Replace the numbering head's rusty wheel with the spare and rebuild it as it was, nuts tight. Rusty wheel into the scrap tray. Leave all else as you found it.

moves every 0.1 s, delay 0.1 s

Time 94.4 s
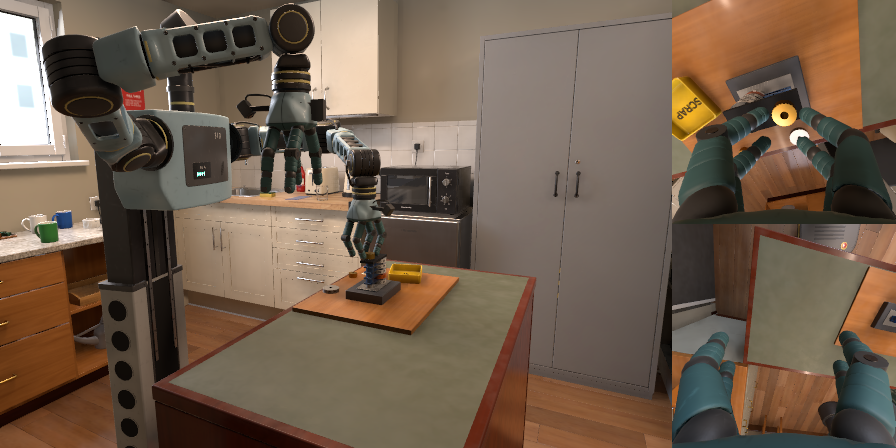C509 R482509425500600500528500596112t519434631i519566631m481566631r481434631e408471416 L517562520500600500426500433029t519523631i519477631m481478631r481522631e493489591

L499500500500496500500t500498499i500503499m500503499r500497499
L498500500500488500500t500490494i500516493m500513493r500487493
L498500499500478500500t500481489i500529483m500524485r500477485e500498494
L496499496500460500500t500477487i500534479m500529481r500471481
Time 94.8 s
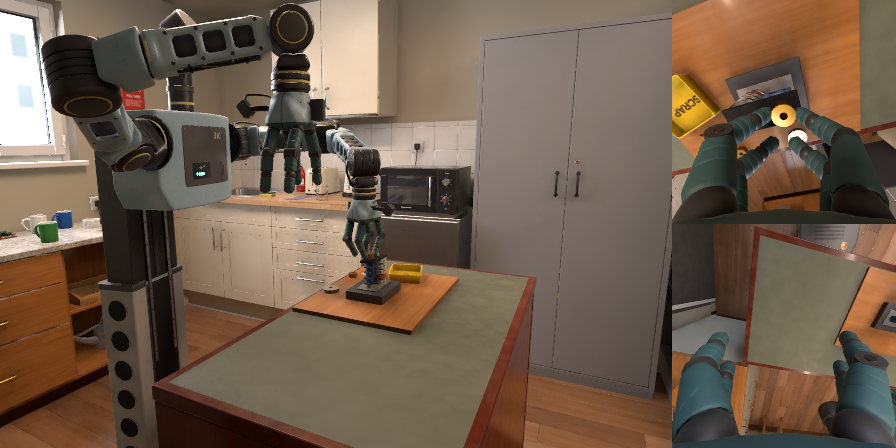C509 R482509425500600500528500596112t519434631i519566631m481566631r481434631e408471416 L517562520500600500429500429019t519517631i519482631m481488630r481513630e493489590

L495499493500445500500t500478489i500533481m500521486r500479487
L496498491500434500500t500476488i500534480m500522486r500478486
L498498490499430499500t500476489r500478487
L501498490499429499500e499495485
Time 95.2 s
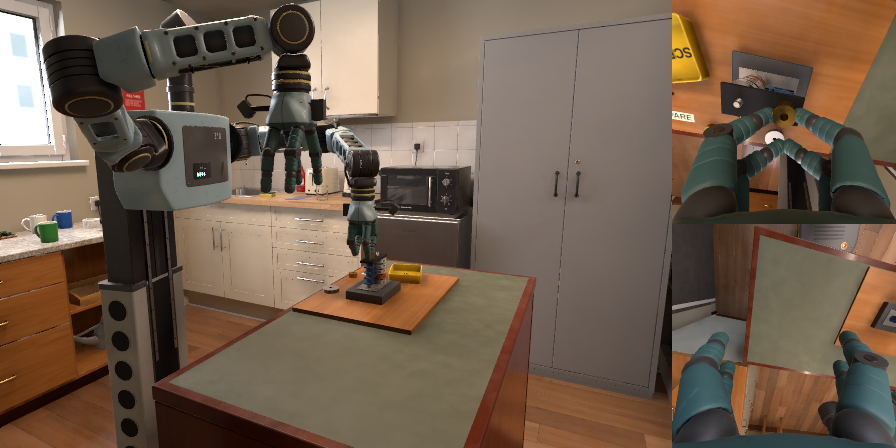C509 R482509425500600500528500596112t519434631i519566631m481566631r481434631e408471416 L516562517499600501488501401017t518516630i519484630m481495626r481505626e493488587

L503498490500428499500
L505498491500428500500
L506498493500428500500
L508499495500429499500
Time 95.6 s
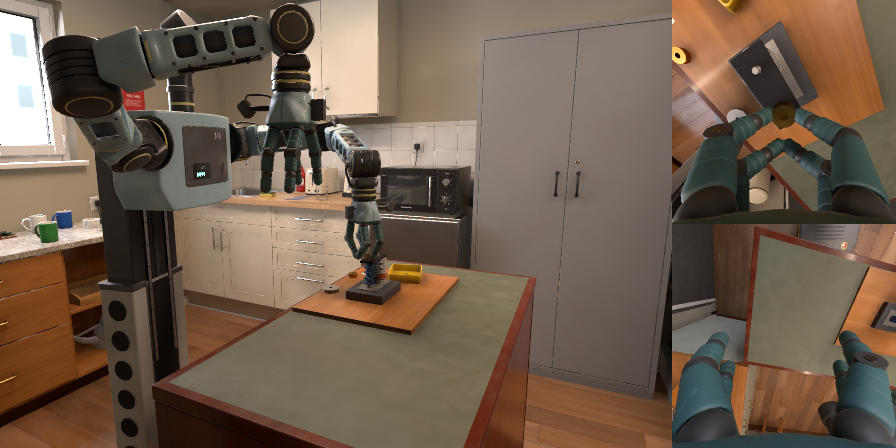C509 R482509425500600500528500596112t519434631i519566631m481566631r481434631e408471416 L517562514500600500557501418017t518516630i519483630m481495626r481505626e492486584

L509498497500429499500
L510498499500429499500
L510498501500429499500
L510498503500429500500
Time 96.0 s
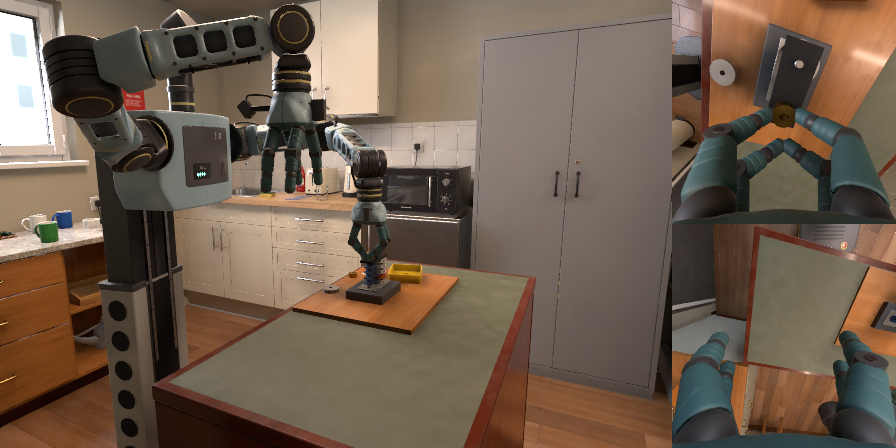C509 R482509425500600500528500596112t519434631i519566631m481566631r481434631e408471416 L520562512500600500599500487017t518516630i519483630m481495626r481505626e492486580

L510498506500429500500e498494496
L508498508500429499500e499494498
L507498509500428499500e499493500
L505498511500428499500e500494502
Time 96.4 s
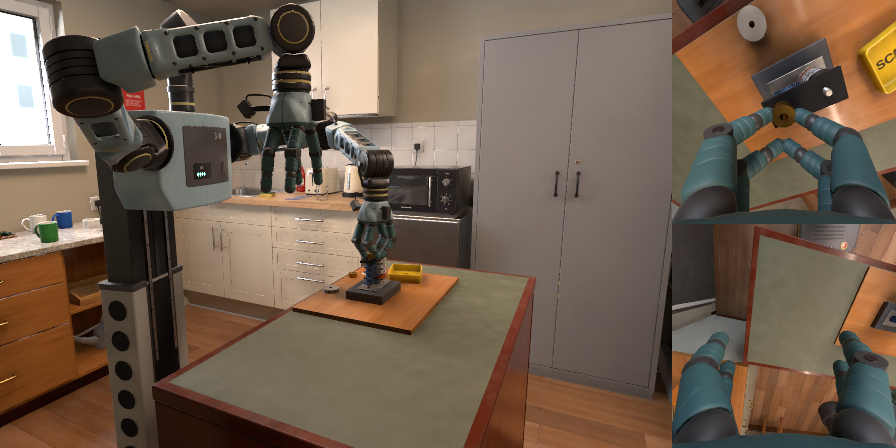C509 R482509425500600500528500596112t519434631i519566631m481566631r481434631e407471416 L523562513500600500576500565017t518516630i519483630m481495626r481505626e491485579

L503498511500432500500e499493504
L501499509500452500500
L500499505500474500500
hold
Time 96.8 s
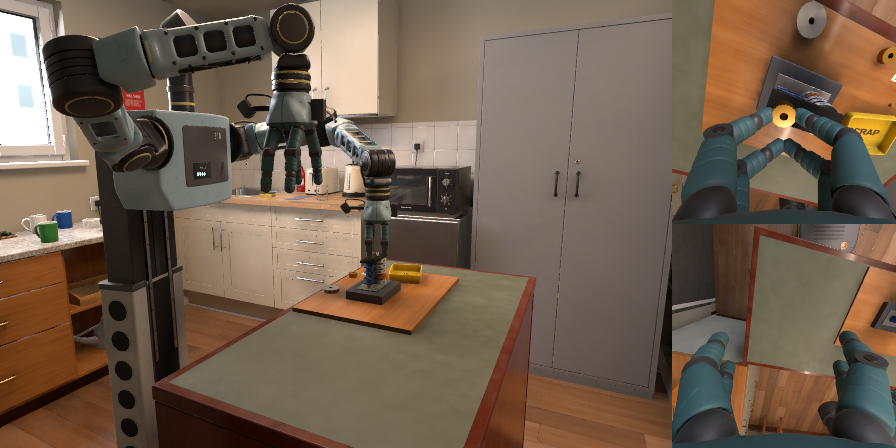C509 R482509425500600500528500596112t519434631i519566631m481566631r481434631e408471416 L525562516500600500509500600017t518516630i519483630m481495626r481505626e491482581

hold
hold
Li499535479r500478486
L500499501500501500500t500488496i500519492m500512494r500488494
L500499501500502500500t499500500i500499500m500501500r500501500
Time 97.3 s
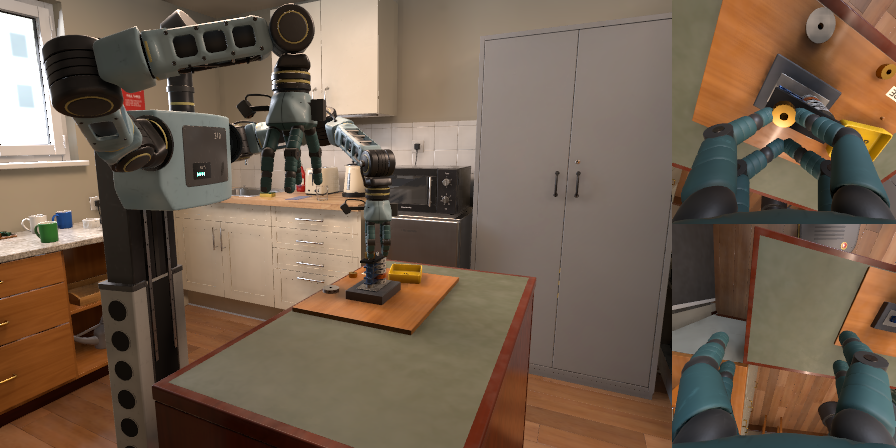C509 R482509425500600500528500596112t519434631i519566631m481566631r481434631e408471416 L525562516500600500501500600017t518516630i519484630m481495626r481505626e491482581

L499499500500510500500t500502500i500498500m500498500r500502500
L499499498500521500500t500504500i500496500m500496500r500504500
L498499495500538500500t500505500i500495500m500490501r500509501
L496499493500554500500t500506500i500494500m500488503r500512503
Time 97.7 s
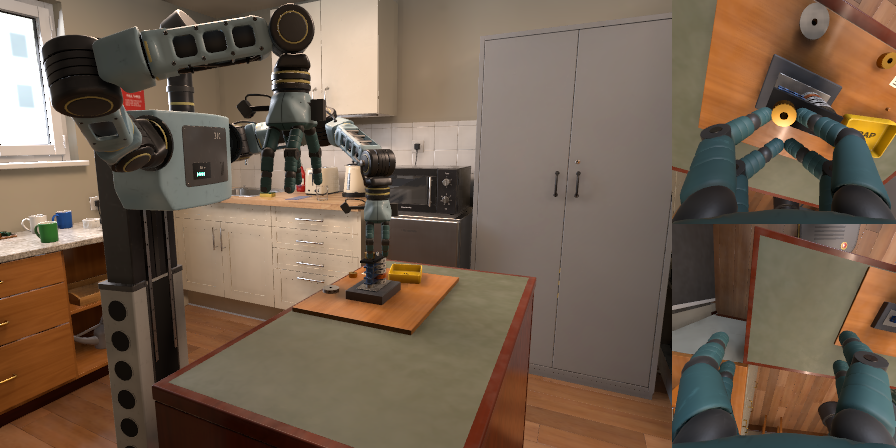C509 R482509425500600500528500596112t519434631i519566631m481566631r481434631e408471416 L525562516500600500515500599023t518520631i519480631m481492627r481508627e491482581

L493500492500565500500t500503500i500497500m500488503r500512503
L491500492500571500500r500509502
L490500494500573500500m500494502r500506502
L489499496500573500500
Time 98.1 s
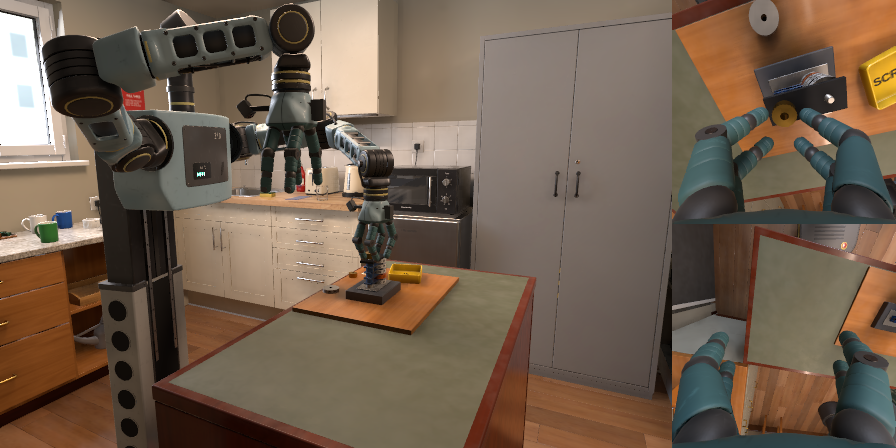C509 R482509425500600500528500596112t519434631i519566631m481566631r481434631e408471416 L523562512500600500585500553031t518524631i519476631m481479630r481521630e491485579

L488499499500573500500
L487500501500573500500
L488499504500573500500
L488500506500573500500e501500507
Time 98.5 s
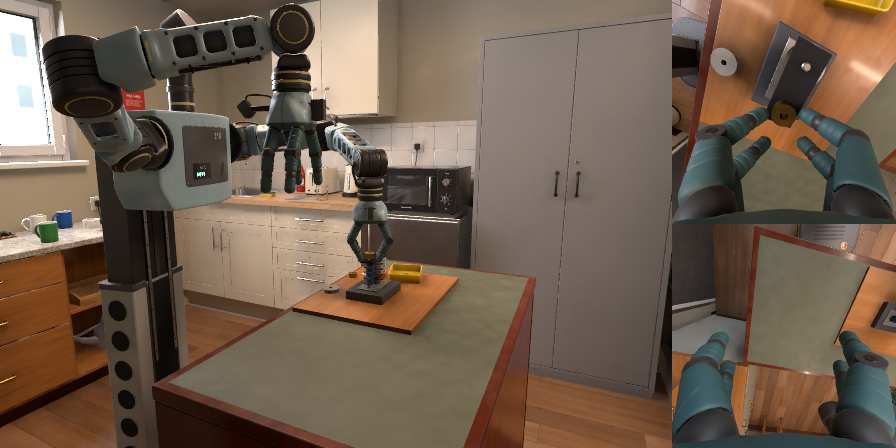C509 R482509425500600500528500596112t519434631i519566631m481566631r481434631e408471416 L519562512500600500598500481031t518524631i519476631m481477631r481523631e492486581

L491499506500560500500
L494499505500537500500
L497499503500516500500
hold
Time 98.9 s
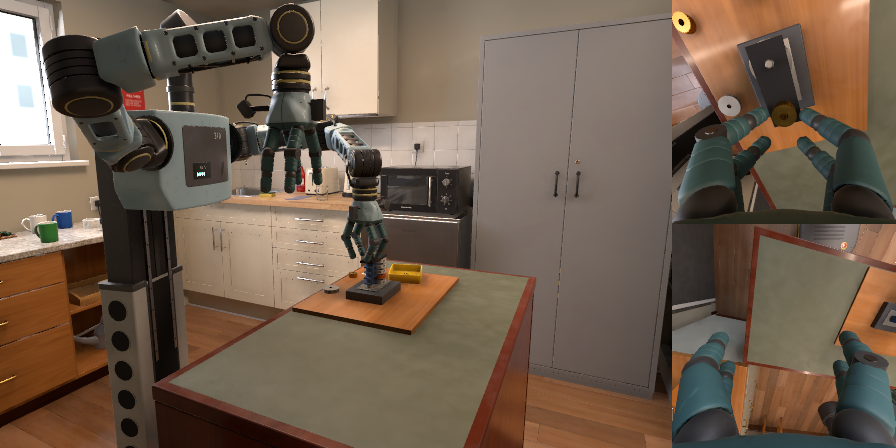C509 R482509425500600500528500596112t519434631i519566631m481566631r481434631e408471416 L517561513500600500568500427031t518524631i519476631m481477631r481523631e492486583

hold
hold
Lt500495500i500505500m500506500r500494500
L500499501500499500500t500489500i500511500m500512500r500488500
L500499501500498500500t500489500i500511500r500488500
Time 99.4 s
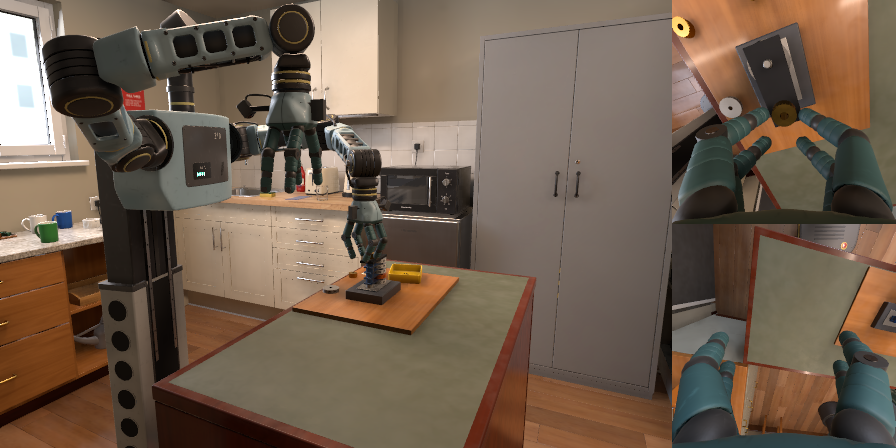C509 R482509425500600500528500596112t519434631i519566631m481566631r481434631e408471416 L517562513500600500567500426027t518521631i519478631m481479631r481521631e492486583

L500499501500495500500t500493501i500510501m500506500r500495500
L500500500500488500500t500499499i500502499m500501499r500499499
L502500499500478500500t500490496i500516493m500513494r500487494
L505501498499460500500t501480490i500529484m500526485r500474485
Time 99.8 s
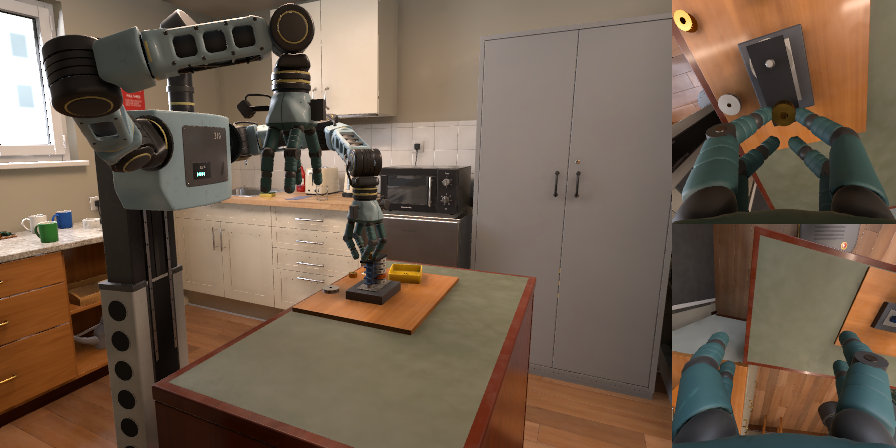C509 R482509425500600500528500596112t519434631i519566631m481566631r481434631e408471416 L517561513500600500573500432020t518518632i519482632m481488631r481513631e492486583

L508500498499443500500t501474486i500537477m500532478r500467478
L510499499500431500500m500526482r500474482
L511499501500427500500t500475487i500537477m500526482r500474482
L510499503500426500500
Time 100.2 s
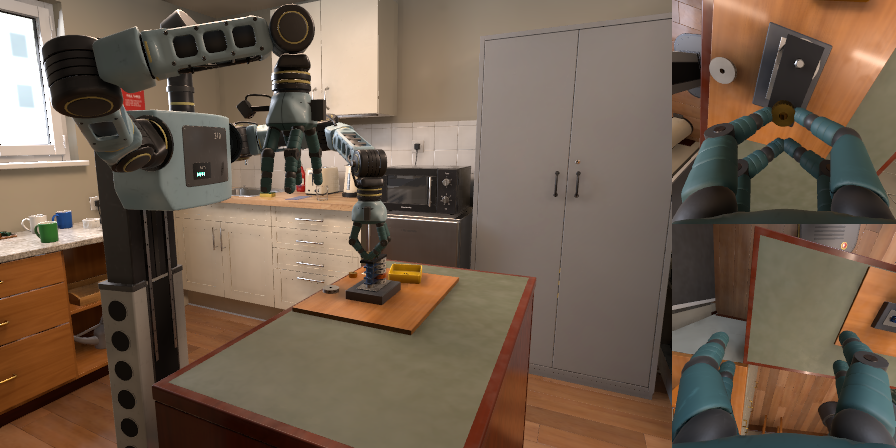C509 R482509425500600500528500596112t519434631i519566631m481566631r481434631e408471416 L520562512500600500600500500016t519515630i519483631m481495627r481505627e492486580

L510499506500426499500
L508499508500425499500
L507499509500429500500
L504498507500450500500
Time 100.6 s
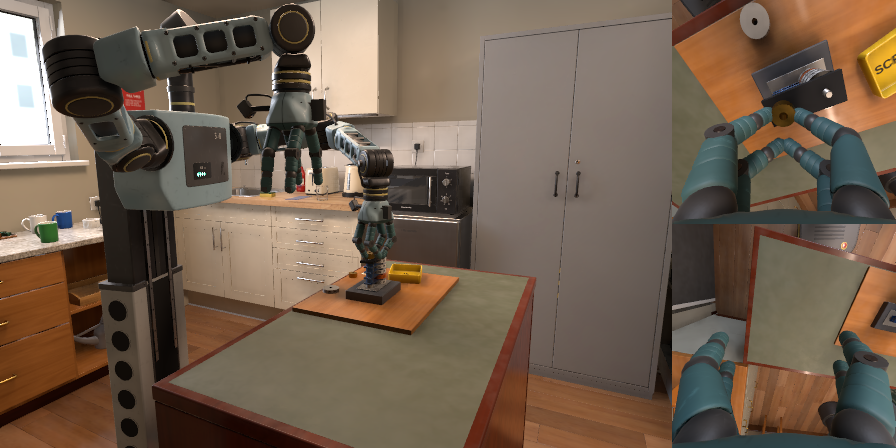C509 R482509425500600500528500596112t519434631i519566631m481566631r481434631e407471416 L524562513500600500565500576016t518515630i519483631m481495627r481505627e491485580

L502496505500473500500e499495498
hold
hold
hold
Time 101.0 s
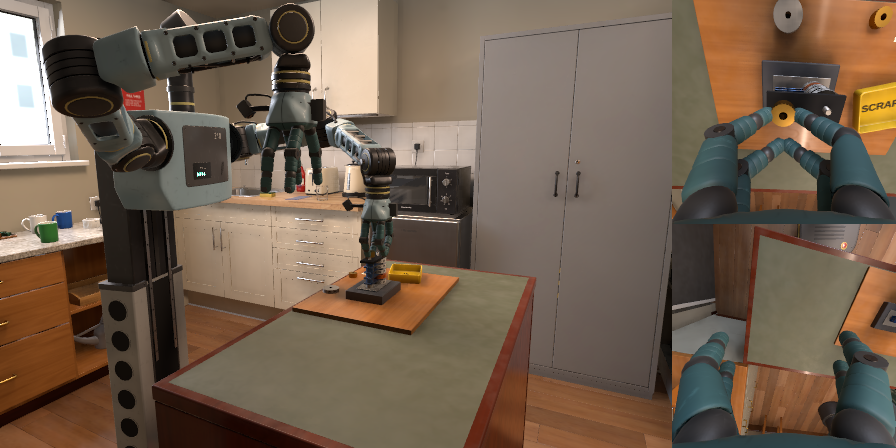C509 R482509425500600500528500596112t519434631i519566631m481566631r481434631e407471416 L525561514500600500545500589016t518515630i519483631m481495627r481505627e491483580

hold
L498493501500501500500t500477488i500536478m500525483r500475483
L496488499500503500500t500478490i500535480m500523485r500477485
L488486488500514500500t500479490i500533481m500522486r500478486
L479491476500527500500t500480491i500532482m500521487r500479487
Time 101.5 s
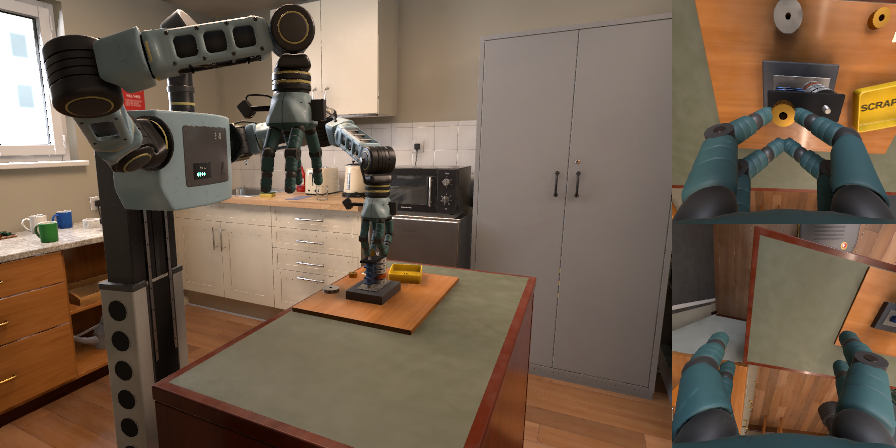C509 R482509425500600500528500596112t519434631i519566631m481566631r481434631e408471416 L524559514500600500546500589016t518515630i519483631m481495627r481505628e491482580

L469502464500541500500m500520488r500479488
L465515459500547500500i501531483r500480488
L466529462500544500500t500481491
L472540468499537500500m500520488
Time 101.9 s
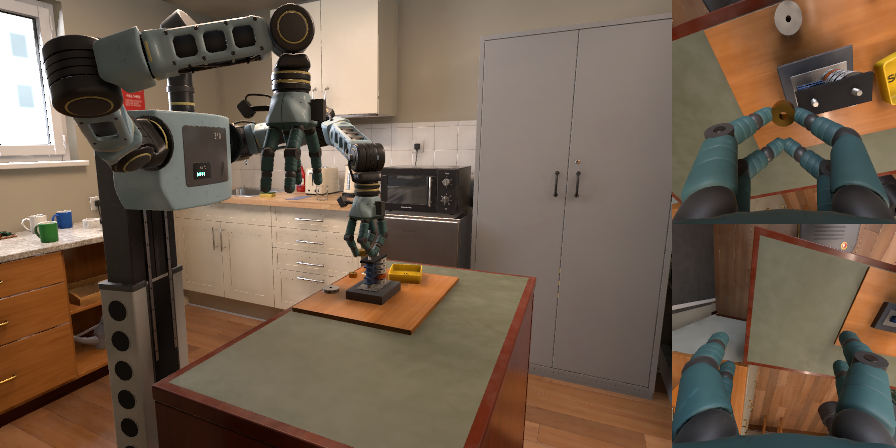C509 R482509425500600500528500596112t519434631i519566631m481566631r481434631e408471416 L516559504500600501576500565017t518515630i519483631m481495628r481505628e490483573

L480548479499526500500t500481492i501531484
L487552487499517500500
L493551495
L496547499
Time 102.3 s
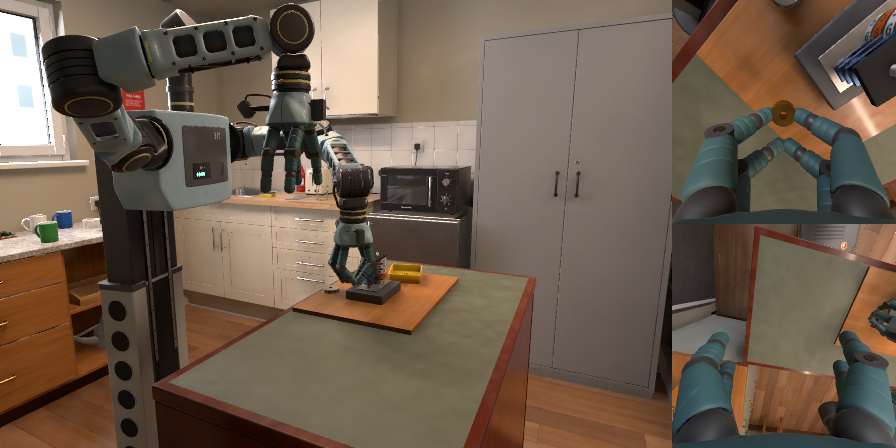C509 R482509425500600500528500596112t519434631i519566631m481566631r481434631e408471416 L508576494500600500595500532017t518516630i519483631m481495628r481505628e486496562

L498534501t500481492i501530484m500519489r500481489
L499520501
L499508501
hold
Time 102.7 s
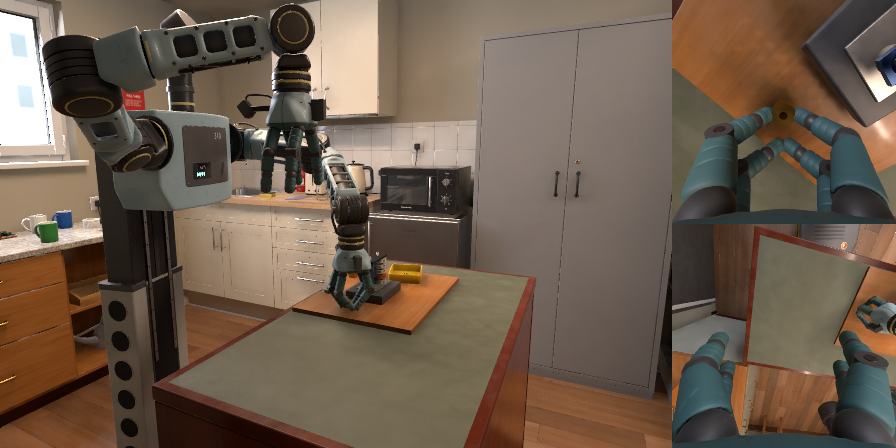C509 R482509425500600500528500596112t519434631i519566631m481566631r481434631e408471416 L507587494499600500595500531017t518516631i519483631m481495628r481505628e485501561

hold
hold
Lt500486494i501523489m500515492r500485492
L500498502t500495499i500508498m500505498r500495498
L500492502t500501500i500499500m500499500r500501500
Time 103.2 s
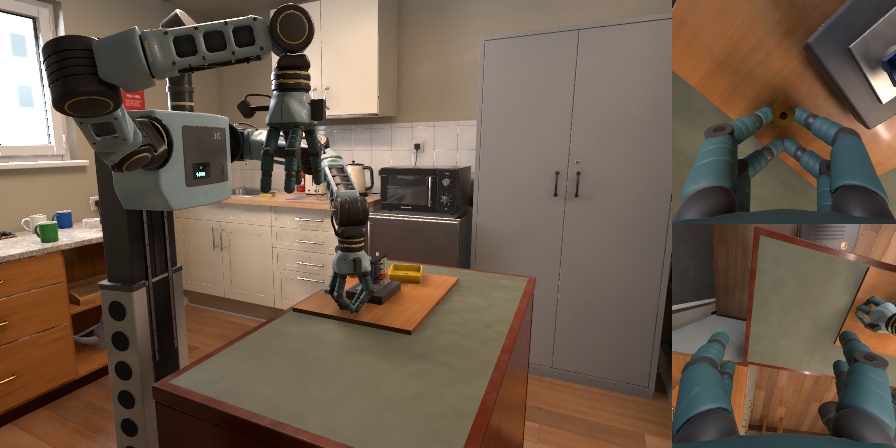C509 R482509425500600500528500596112t519434631i519566631m481566631r481434631e408471416 L508588494500600500595500531017t518516631i519483631m481495628r481505628e485502560

L499482502t500503500i500497500m500497500r500503500
L499464502500501500500t500505500i500495500m500495500r500505500
L500448504500503500500t500517500i500484499m500479502r500521502
L505437511500509500500t500517500i500484499m500476502r500524502
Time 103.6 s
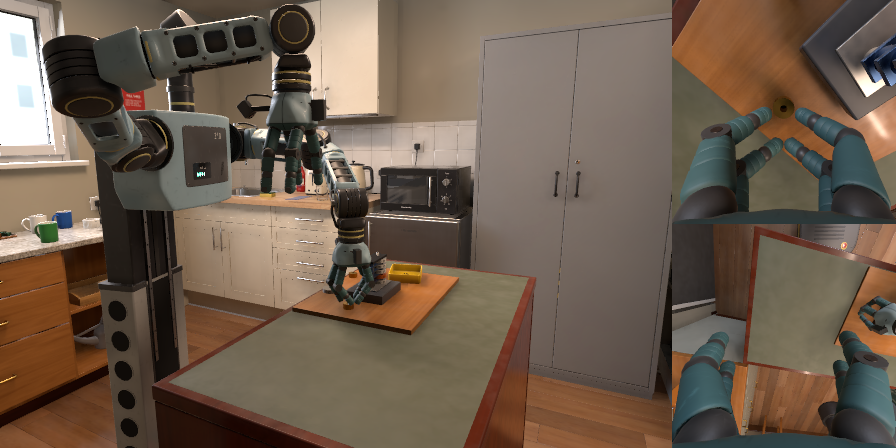C509 R482509425500600500528500596112t519434631i519566631m481566631r481434631e408471416 L508580494500600500595500530025t518520631i519479632m481491628r481509628e486498562

L509436520500518500500t500512500i500488499m500478502r500522502
L517445534500531500500i500495500
L523458546500542500500m500493501r500507501
L528474554501550501500
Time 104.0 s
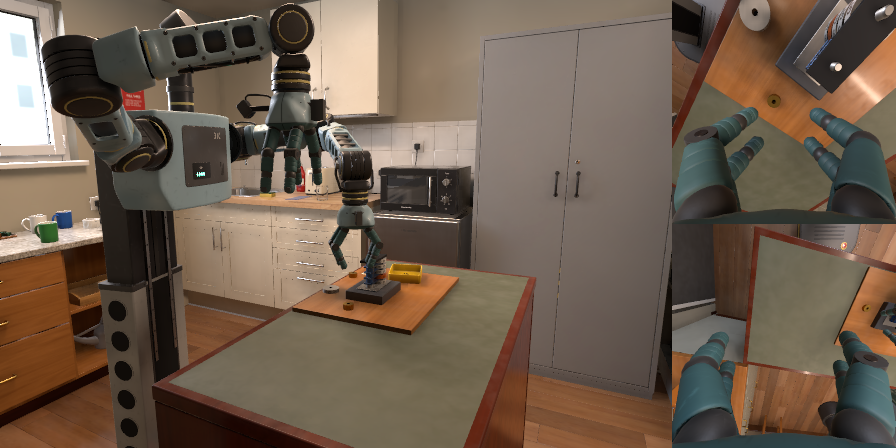C509 R482509425500600500528500596112t519434631i519566631m481566631r481434631e408471416 L513559503501600499600499500054t518534631i519465631m481467631r481533631e490485575

L529486555501552501500m500498500r500502500
L522501543501540501500
L513511527500525500500
L505513513
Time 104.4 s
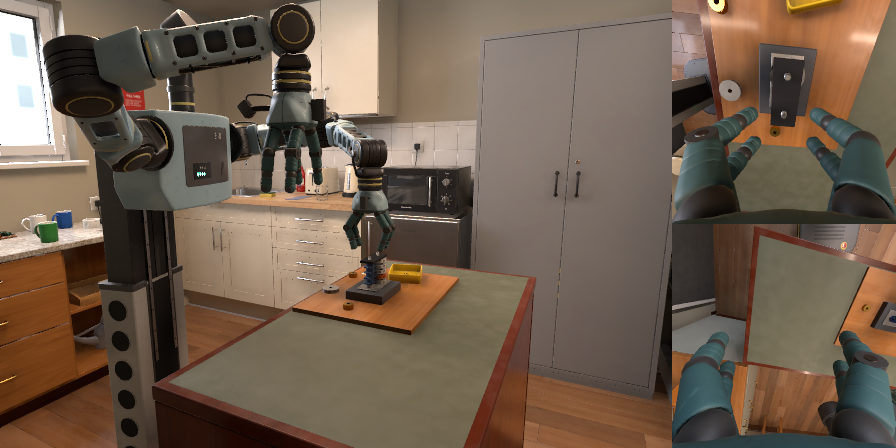C509 R482509425500600500528500596112t519434631i519566631m481566631r481434631e408471416 L521556517500600500589500455054t518535631i519465631m481466631r481534631e492484586

L501508505500505500500
hold
hold
hold
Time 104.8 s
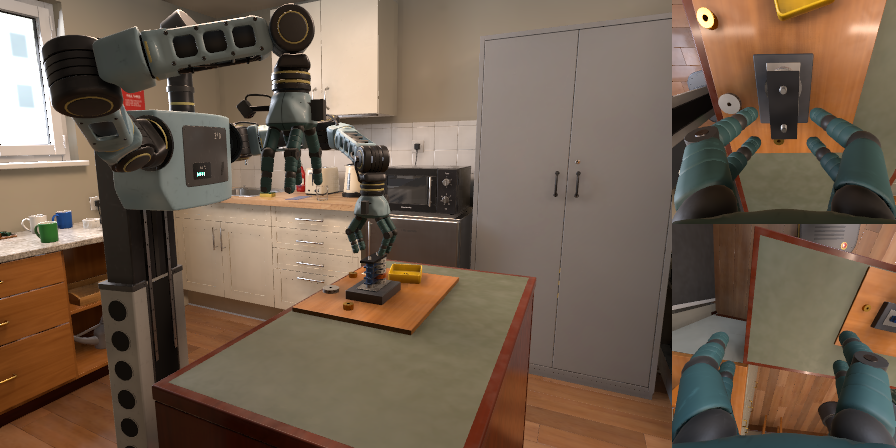C509 R482509425500600500528500596112t519434631i519566631m481566631r481434631e408471416 L522559519500600500586500449054t518535631i519465631m481465631r481535631e493486588

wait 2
L499507502t500495500i500505500m500505500r500495500
L499514502500499499500e500503496
L499518502t500495500i500505500m500505500r500495500
L499515501t500495500i500505500m500505500r500495500
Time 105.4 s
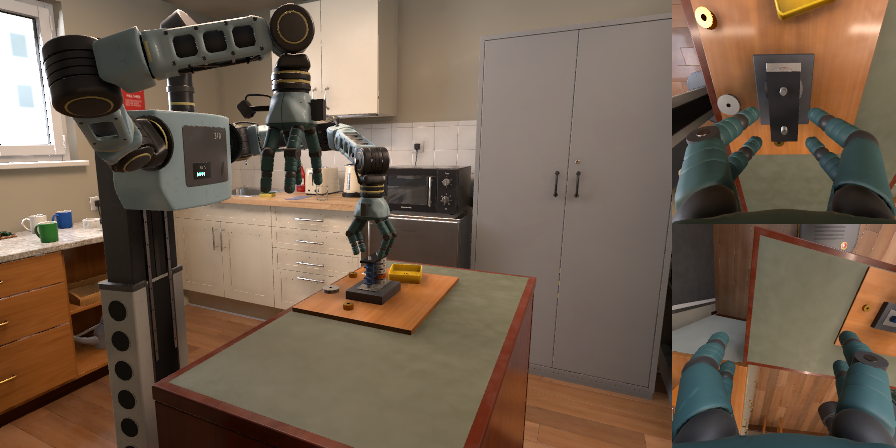C509 R482509425500600500528500596112t519434631i519566631m481566631r481434631e408471416 L522562519500600500586500449046t518531631i519468631m481469631r481531631e493487587

L499509501500500500500t500495500i500505500m500505500r500495500
Lt500495500i500506500m500505500r500495500
Lt500495500i500506500m500505500r500495500
Lt500495500i500506500m500505500r500495500
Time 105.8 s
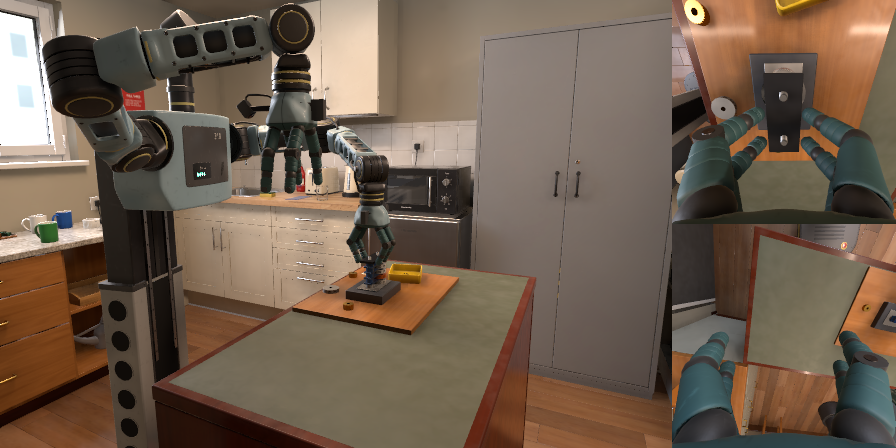C509 R482509425500600500528500596112t519434631i519566631m481566631r481434631e408471416 L522565519500600500586500449037t518526631i519473631m481473631r481527631e493488586

Lt500499500i500501500m500505500r500495500
Lt500495499i500508498m500507499r500493499
Lt500486495i500522492m500520493r500480493
Lt500478491i500533485m500531486r500468486
Lt500476490i500536483m500534483r500465483
hold
L499493502t500478491i500535483m500534483r500467484
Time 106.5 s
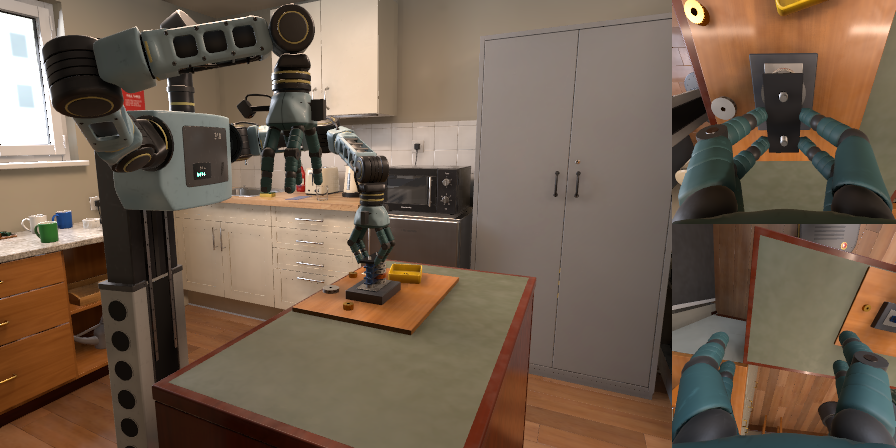C509 R482509425500600500528500596112t519434631i519566631m481566631r481434631e408471416 L522565519500600500586500449030t518522630i519476631m481477631r481523631e493488587

L499485502
L499468503
L498457505
L494457516
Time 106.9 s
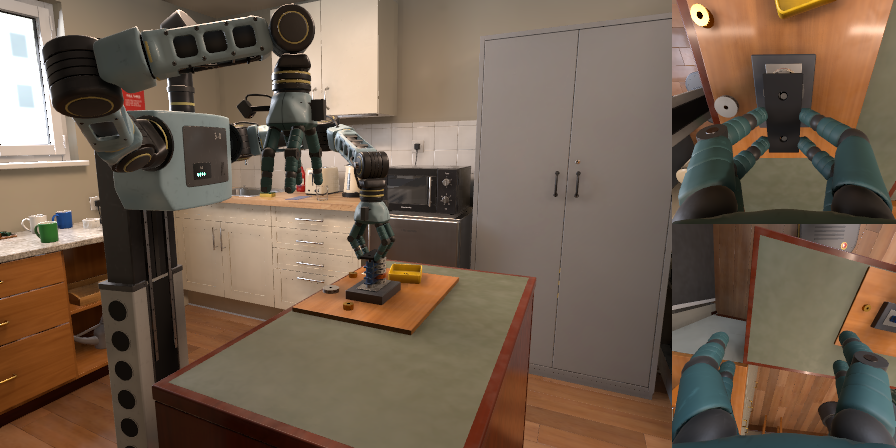C509 R482509425500600500528500596112t519434631i519566631m481566631r481434631e407471416 L522559519500600500586500449030t518522630i519476631m481477631r481523631e492484588

L491471529
L487495542
L485516550
L484530554
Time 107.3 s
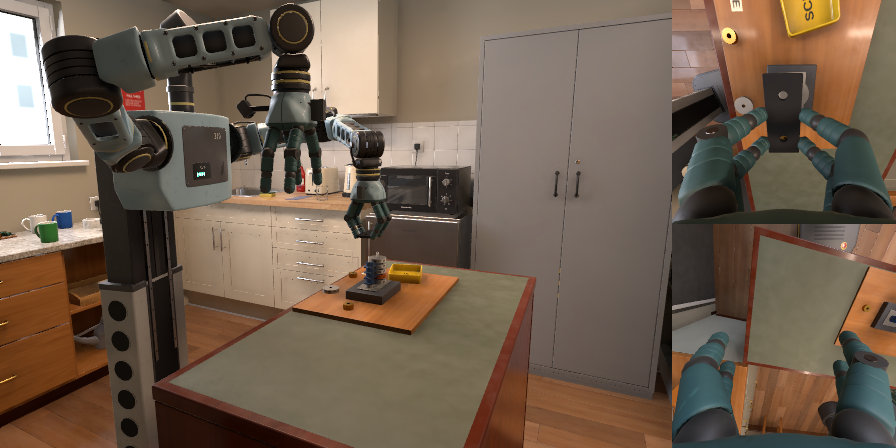C509 R482509425500600500528500596112t519434631i519566631m481566631r481434631e408471416 L519551526501600500586499449030t518522630i519476631m481477631r481523631e492480597

L483535555
L483537553
L483538550
L485542544e490514530
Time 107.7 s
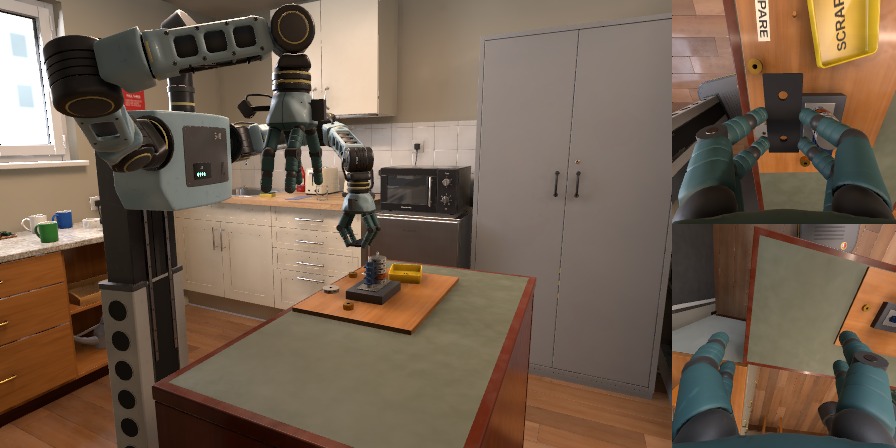C509 R482509425500600500528500596112t519434631i519566631m481566631r481434631e408471416 L515562544501600500586499449030t518522630i519476631m481477631r481523631e489483613

L488546536e493516520
L492547524e498516507
L495544514
L497531506
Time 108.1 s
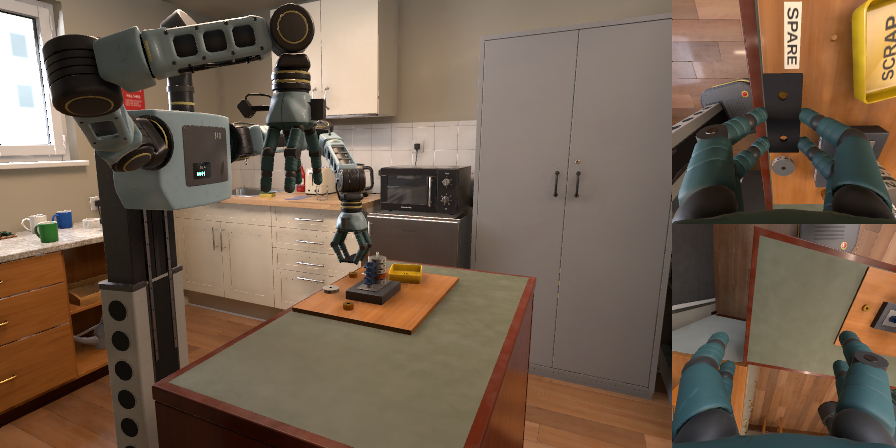C509 R482509426500600500528500596112t519434631i519566631m481566631r481434631e408471416 L511577557500600500586500449030t518522630i519476631m481477631r481523631e486489622

L498518502
L498507501
L499502500
hold
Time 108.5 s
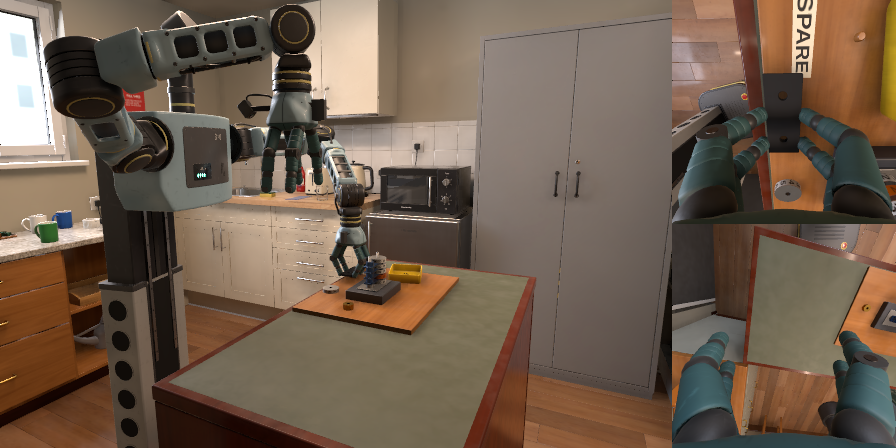C509 R482509425500600500528500596112t519434631i519566631m481566631r481434631e408471416 L510586559500600500586500449030t518522630i519476631m481477631r481523631e487492621

hold
hold
Lt500489497i500519494m500518494r500482494
L499498501t500501500i500501500m500501500r500501500
L499492501t500502500i500498500m500498500r500502500
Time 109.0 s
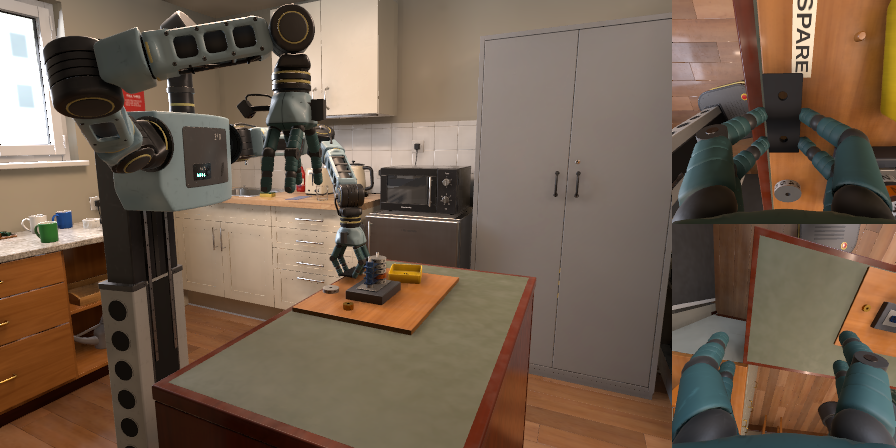C509 R482509425500600500528500596112t519434631i519566631m481566631r481434631e408471416 L510586559500600500586500449030t518522631i519476631m481477631r481523631e487492621

L499483500t500504500i500496500m500496500r500504500
L500467496t500506500i500494500m500494500r500506500
L502453490t500506500m500494500
L506448476m500496500
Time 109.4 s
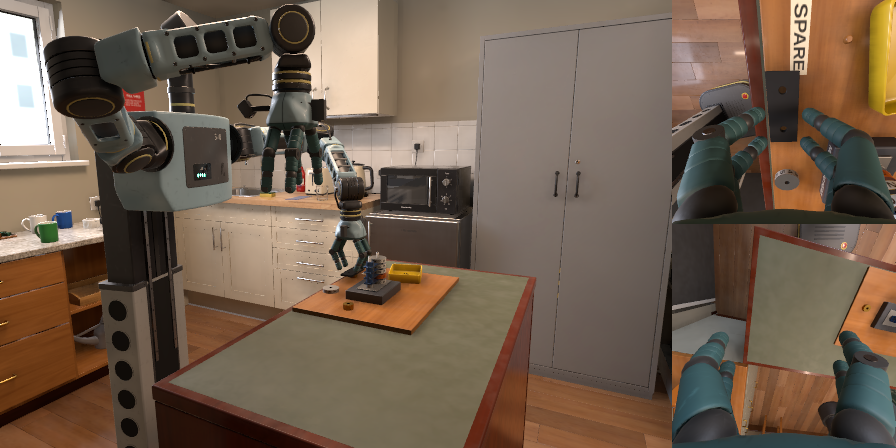C509 R482509425500600500528500596112t519434631i519566631m481566631r481434631e408471416 L511577557500600500586500449042t518529631i519471631m481471631r481529631e486489622

L509451463i500499500
L513459450
L515466444e515486450
L516470441
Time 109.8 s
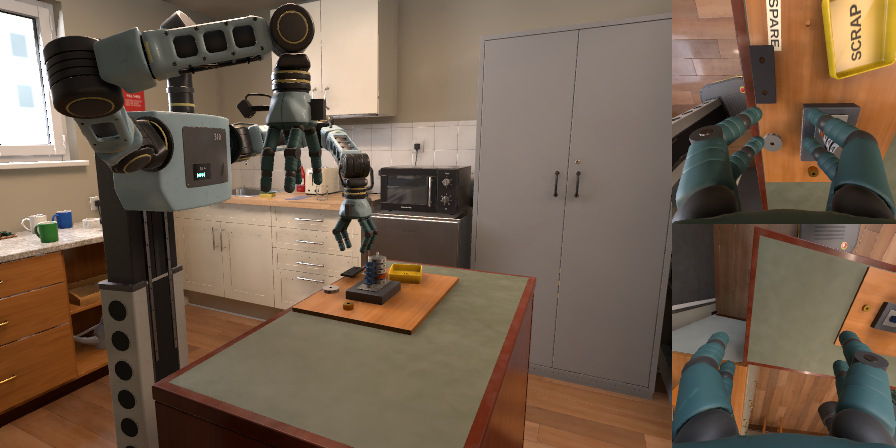C509 R482509425500600500528500596112t519434631i519566631m481566631r481434631e408471416 L514563545500600500586500449045t518530631i519469631m481469631r481530631e488484616

L515472441
L514480443
L512491449
L509506464
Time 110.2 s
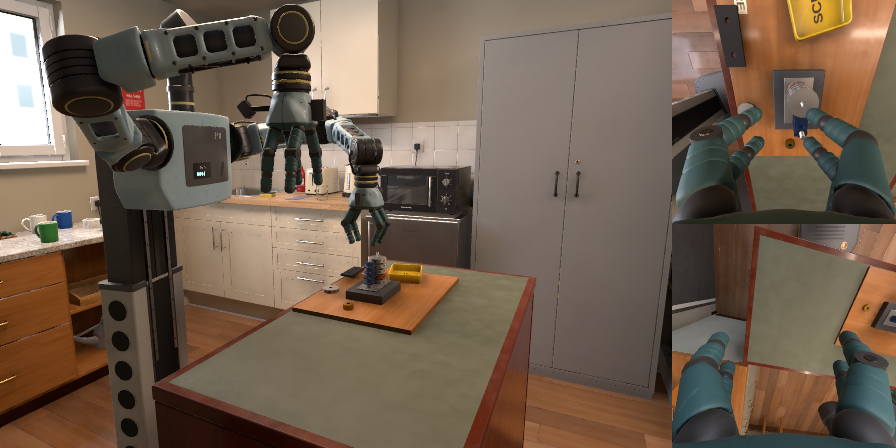C509 R482509425500600500528500596112t519434631i519566631m481566631r481434631e408471416 L519555525500600501586501449045t518530631i519469631m481469631r481531631e492481597

L505516481
L502516494
L500510501
hold
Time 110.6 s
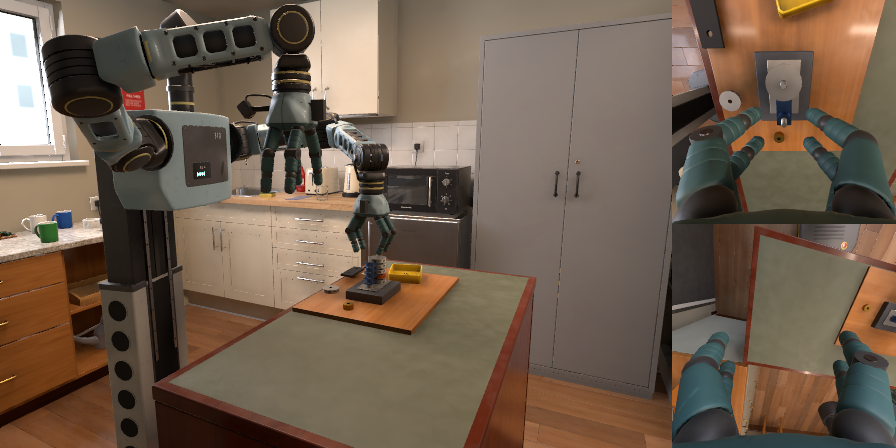C509 R482509425500600500528500596112t519434631i519566631m481566631r481434631e408471416 L521559518500600501586501449045t518530631i519469631m481469631r481531631e492485587

L499501502
hold
hold
hold
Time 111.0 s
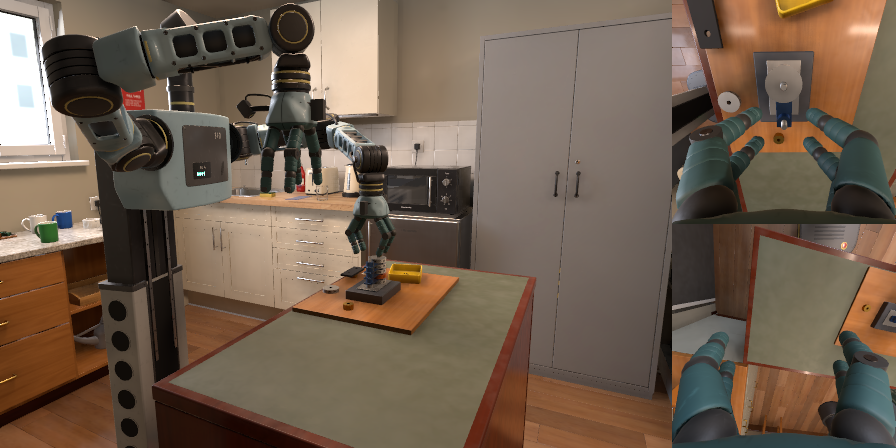C509 R482509425500600500528500596112t519434631i519566631m481566631r481434631e407471416 L521559518500600500586500449045t518530631i519469631m481469631r481531631e492485587

hold
L499505501t500496501i500506500m500505500r500495500
L499512501
L499520501t500495500m500505500r500495500
L499524501t500494500i500506500m500505500r500495500
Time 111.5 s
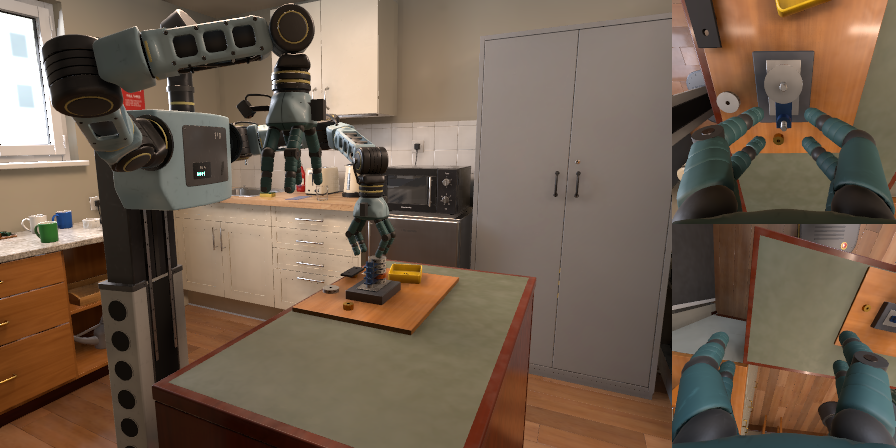C509 R482509425500600500528500596112t519434631i519566631m481566631r481434631e408471416 L521562518500600500586500449038t518527631i519474632m481473631r481527631e493487586

L499522501t500494500i500506500m500505500r500495500
L499516501t500495500i500506500m500506500r500495500
L499509501t500495500i500506500m500505500r500495500
Lt500494500i500506500m500505500r500495500
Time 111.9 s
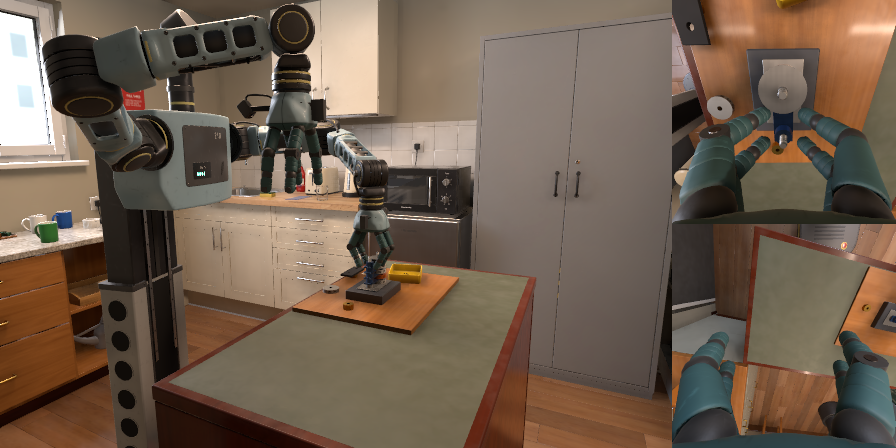C509 R482509425500600500528500596112t519434631i519566631m481566631r481434631e408471416 L521568518500600500586500449027t518522631i519479631m481477631r481523631e493490585

Li500506500m500505500r500495500
Lt500495500i500501500m500505500r500495500
Lt500500499i500500499m500505500r500499500
Lt500496499i500507498m500504499r500496499
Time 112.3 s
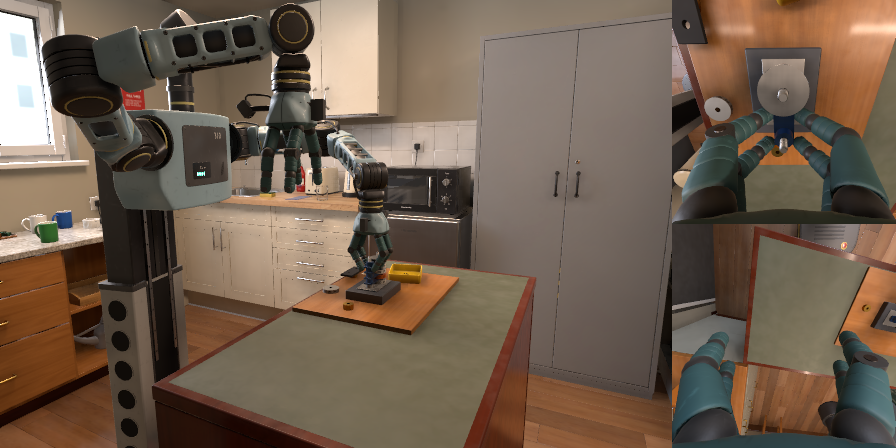C509 R482509425500600500528500596112t519434631i519566631m481566631r481434631e407471416 L521569517500600500586500449019t518517632i519482632m481482632r481518631e493490585

Lt500491496i500516494m500512495r500488495
Lt500486494i500523490m500519491r500480491
Lt500485494i500524489m500521490r500478490
Lr500479491
hold
L499498502
L499494502
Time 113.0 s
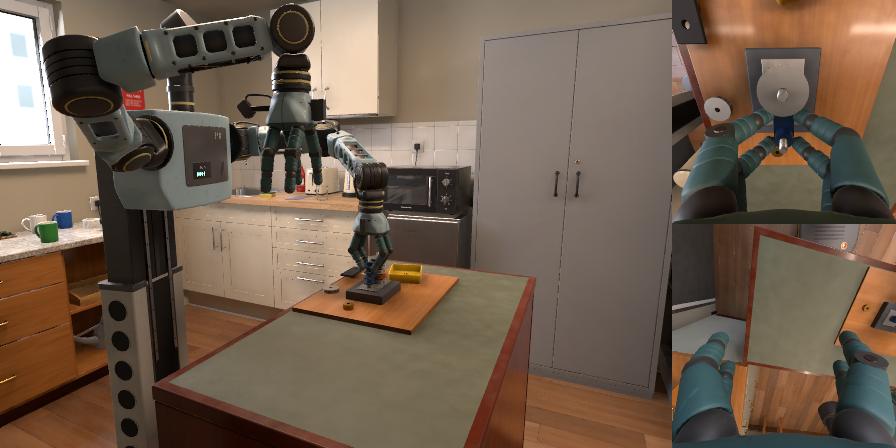C509 R482509425500600500528500596112t519434631i519566631m481566631r481434631e408471416 L521569517500600500586500449016t518516631i519483631m481484631r481517631e493490585

L499487502
L499474501
L498464500
L495459495
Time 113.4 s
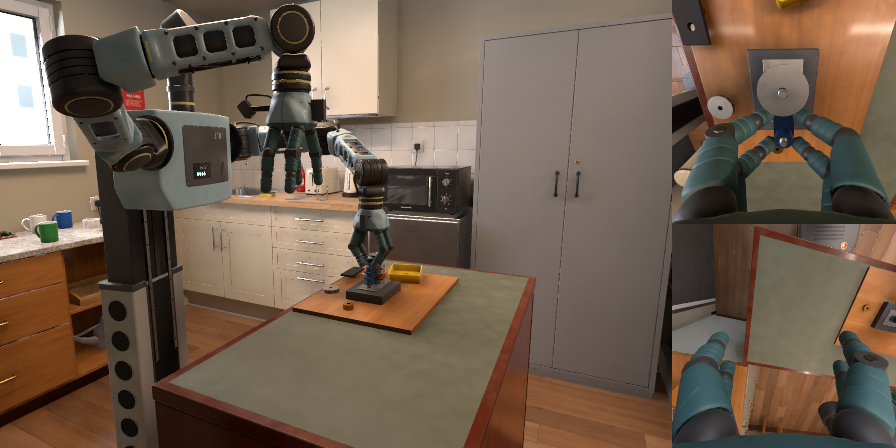C509 R482509425500600500528500596112t519434631i519566631m481566631r481434631e407471416 L521566518500600500586500449016t518516631i519483631m481484631r481517631e493488586

L490463488
L481480476
L473500465
L468517458
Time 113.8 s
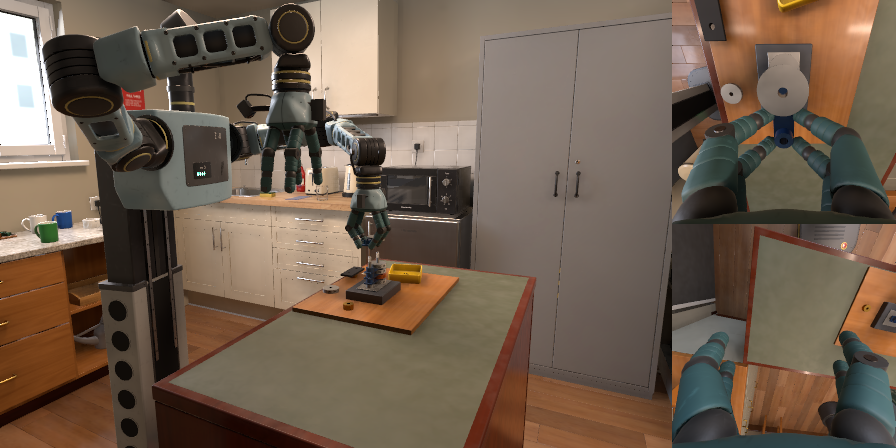C509 R482509425500600500528500596112t519434631i519566631m481566631r481434631e408471416 L517554512500600500586500449016t518516631i519483631m481484631r481517631e492483582

L468526456
L469533459
L472538463
L477544471
